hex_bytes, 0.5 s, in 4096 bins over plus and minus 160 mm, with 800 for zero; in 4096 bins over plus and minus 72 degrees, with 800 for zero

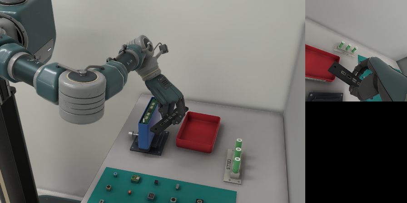R 54 629 904, 1 100 0, 80 -1 -60, 27, tips 15 27 124, 23 69 125, 6 69 125, -10 42 57, -22 42 51. Base. Camera 1568, 0 54 84, 100 0 0

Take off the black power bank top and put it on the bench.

7DBB60A687FC7F6A15DF8800800800800800800800800800800800800800800800800800800
